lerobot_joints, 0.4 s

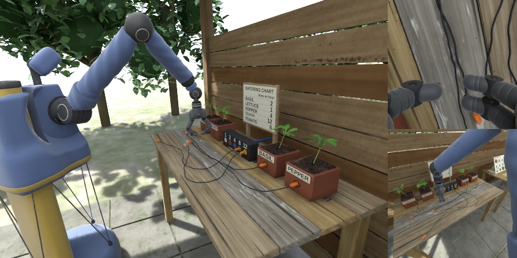R joints -8 132 -23 111 -45 27 -2, 524 -738 92, 0 -3 -100, -47 88 -2, 26, tips 0 -25 159, 15 23 160, -15 23 160. Torso joints 546. Base. Camera -627 -1304 524, 85 44 -29, 44 -89 -7
{"j1.pos": -8.0, "j2.pos": 132.5, "j3.pos": -23.3, "j4.pos": 110.5, "j5.pos": -45.2, "j6.pos": 26.9, "j7.pos": -1.9, "grip.pos": 17, "thumb_x.pos": 0.0, "thumb_y.pos": -24.8, "thumb_z.pos": 158.7, "index_x.pos": 15.2, "index_y.pos": 23.0, "index_z.pos": 160.3, "middle_x.pos": -15.2, "middle_y.pos": 23.5, "middle_z.pos": 160.0, "t1.pos": 545.9, "forward.pos": 0.0, "left.pos": 0.0, "turn_left.pos": 0.0}

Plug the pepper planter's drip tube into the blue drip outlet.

{"j1.pos": -12.8, "j2.pos": 134.5, "j3.pos": -18.1, "j4.pos": 112.5, "j5.pos": -42.1, "j6.pos": 27.3, "j7.pos": -11.5, "grip.pos": 17, "thumb_x.pos": 0.0, "thumb_y.pos": -24.7, "thumb_z.pos": 158.7, "index_x.pos": 15.2, "index_y.pos": 22.5, "index_z.pos": 160.6, "middle_x.pos": -15.2, "middle_y.pos": 24.0, "middle_z.pos": 159.9, "t1.pos": 545.6, "forward.pos": 0.0, "left.pos": 0.0, "turn_left.pos": 0.0}
